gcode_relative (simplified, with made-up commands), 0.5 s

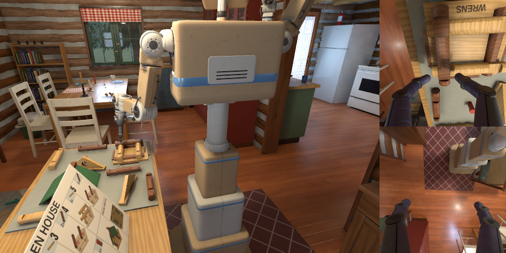R 284 -378 545, 0 0 -100, 0 100 0, 126, tips 0 -74 146, 0 74 147. L 304 482 86, 0 12 -99, -100 1 0, 49, tips 0 33 146, 0 -32 146. Base. Camera -867 344 635, 89 -21 -40, -24 -97 -1

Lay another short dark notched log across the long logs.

T1 G91 G1 X0.1 Y1.2 Z0.3
T2 G91 G1 X23.2 Y111.4 Z-14.7 A15.7 B-0.5 C-2.1 S48.9
